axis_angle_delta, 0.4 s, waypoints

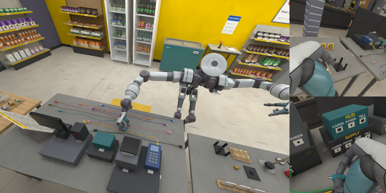R 789 -717 52, 40 54 -74, 78 -63 -4, 0, tips 25 43 134, 27 70 136, 9 55 79. L 437 526 344, -20 -74 -64, -97 25 2, 85, tips 21 14 152, 22 -129 153, 8 -54 93. Base. Camera 1333 -504 1013, -74 -9 -67, -20 98 9

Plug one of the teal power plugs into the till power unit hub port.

right position: 2.5 -6.4 0.8; rotation: -0.12 0.07 -0.99 27.0; thumb: 0.3 2.5 -1.4; index: 0.4 -2.3 -1.5; middle: 0.0 0.0 0.0
left position: 0.0 0.0 0.0; gripper: 8.5; thumb: 0.0 -0.1 0.0; index: 0.0 0.0 0.0; middle: 0.0 -0.1 0.0
base: 0.0 0.0 0.0
